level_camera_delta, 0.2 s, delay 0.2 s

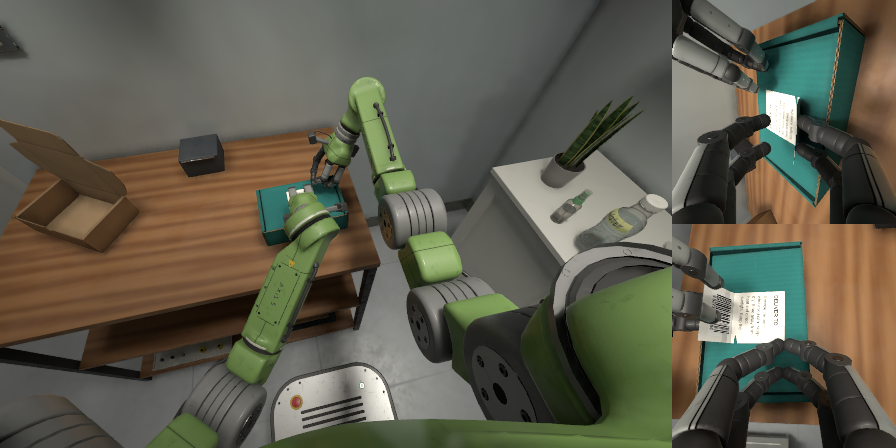R -45 573 533, -45 88 -15, -26 3 97, 0, tips 19 -6 146, 18 7 146, -18 4 146, -18 -8 146. L -86 559 430, -18 67 72, 17 74 -65, 29, tips 18 22 146, 18 -23 146, -18 -23 146, -18 23 147. Base. Head -12 56. Camera 1469, 0 83 56, 100 0 0

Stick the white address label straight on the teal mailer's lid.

R500505500499500500500t500502499i500496498m500497499r500504498 L499503503495500499502t501502501i500500500m500500500r500500500 B500500500
